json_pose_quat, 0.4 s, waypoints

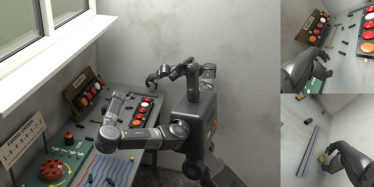R 515 -504 49, 3 -29 -96, 100 -2 4, 39, tips 15 20 124, 24 74 125, 6 74 125, -10 40 66, -22 39 60. L 469 122 155, 0 0 -100, -86 51 0, 35, tips 14 -22 124, 24 -72 126, 6 -72 125, -10 -40 66, -22 -39 59. Base. Camera -294 1261 1132, 39 -77 -51, -88 -47 2
{"right": {"position": [0.515, -0.504, 0.049], "rotation": [0.116, 0.710, 0.688, -0.089], "gripper": 0.039, "thumb": [0.015, 0.020, 0.124], "index": [0.024, 0.074, 0.125], "middle": [0.006, 0.074, 0.125], "ring": [-0.010, 0.040, 0.066], "little": [-0.022, 0.039, 0.060]}, "left": {"position": [0.469, 0.122, 0.155], "rotation": [0.001, 0.496, -0.868, -0.002], "gripper": 0.035, "thumb": [0.014, -0.022, 0.124], "index": [0.024, -0.072, 0.126], "middle": [0.006, -0.072, 0.125], "ring": [-0.010, -0.040, 0.066], "little": [-0.022, -0.039, 0.059]}, "base": [0.000, 0.000, 0.000]}

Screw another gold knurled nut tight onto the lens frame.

{"right": {"position": [0.516, -0.503, 0.043], "rotation": [0.120, 0.707, 0.691, -0.090], "gripper": 0.030, "thumb": [0.015, 0.025, 0.124], "index": [0.024, 0.069, 0.125], "middle": [0.006, 0.070, 0.125], "ring": [-0.010, 0.040, 0.067], "little": [-0.021, 0.039, 0.060]}, "left": {"thumb": [0.015, -0.022, 0.124], "middle": [0.006, -0.071, 0.126], "little": [-0.021, -0.039, 0.059]}}
